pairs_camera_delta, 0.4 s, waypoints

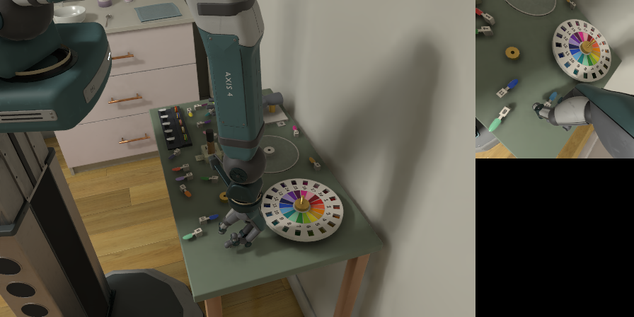R -19 185 846, -54 76 35, 76 26 60, 0, tips 56 46 116, 20 48 121, 6 33 82. Base. Camera 1517, -2 -77 -64

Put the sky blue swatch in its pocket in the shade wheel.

position x=+9 y=+1 z=+5 rotation rx=+0.0 ry=+0.2 rz=+0.2 thumb thumb_x=+0 thumb_y=-1 thumb_z=+0 index index_x=+0 index_y=+0 index_z=+0 middle middle_x=+0 middle_y=+0 middle_z=+0 | base forward=+0 left=+0 turn_left=+0.0
